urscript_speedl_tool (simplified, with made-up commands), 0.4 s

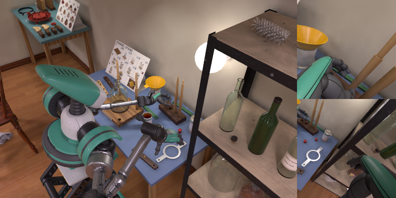R 89 922 726, 0 100 0, 79 0 61, 96, tips 15 -12 123, 21 106 124, 4 106 125, -13 107 122, -28 104 102. L 153 1187 1321, 88 47 -11, -13 1 -99, 38, tips 15 -20 124, 24 -74 125, 6 -73 125, -10 -40 66, -21 -40 59. Base. Camera 2045, 0 66 75, 100 -1 0

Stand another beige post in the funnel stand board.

right: speedl(in_tool([0.000, 0.000, 0.000, 0.00, 0.00, 0.00]), a=5)
right: rq_move(0)
right: set_thumb([0.000, 0.000, 0.000])
right: set_index([0.000, 0.000, 0.000])
right: set_middle([0.000, 0.000, 0.000])
right: set_ring([0.000, 0.000, 0.000])
right: set_little([0.000, 0.000, 0.000])
left: speedl(in_tool([0.001, -0.003, 0.061, 0.00, 0.00, 0.00]), a=5)
left: rq_move(153)
left: set_thumb([0.000, 0.000, 0.000])
left: set_index([0.000, 0.000, 0.000])
left: set_middle([0.000, 0.000, 0.000])
left: set_ring([0.000, 0.000, 0.000])
left: set_little([0.000, 0.000, 0.000])
set_base([0.000, 0.000, 0.000])
